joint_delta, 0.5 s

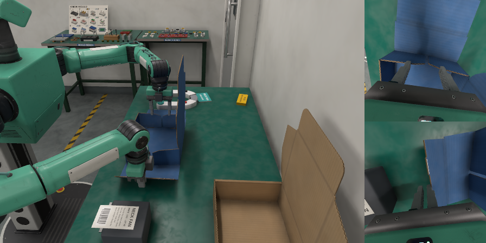R joints 91 58 -91 105 -84 83 -132, 570 -295 63, 0 15 -99, 3 99 15, 9. L joints 88 33 -83 99 90 -96 -24, 583 119 88, -2 0 -100, 100 -1 -2, 68. Torso joints 511. Base. Camera 739 -917 687, -5 85 -53, 100 5 -1

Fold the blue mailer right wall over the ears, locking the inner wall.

R440537558487653364410541 L494501497503497505501502
